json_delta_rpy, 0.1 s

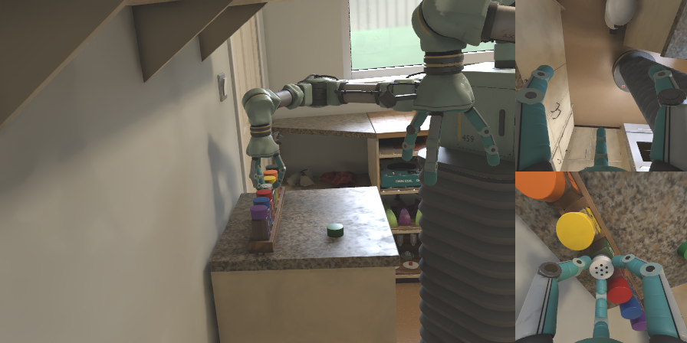R 475 -450 114, 0 0 -100, 8 100 0, 36, tips 0 -25 147, 23 14 146, -23 14 146. L 483 223 317, 0 0 -100, 0 -100 0, 142, tips 0 82 147, 71 -41 147, -71 -41 147. Base. Camera 1115 804 568, -42 -86 -28, -88 46 -10

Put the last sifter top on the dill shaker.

{"right": {"position": {"x": -1.0, "y": 1.9, "z": 7.5}, "grip": 0.30, "thumb": {"thumb_x": 0.0, "thumb_y": -1.4, "thumb_z": 0.2}, "index": {"index_x": 2.3, "index_y": 1.3, "index_z": 0.2}, "middle": {"middle_x": -1.3, "middle_y": 1.2, "middle_z": 0.2}}}
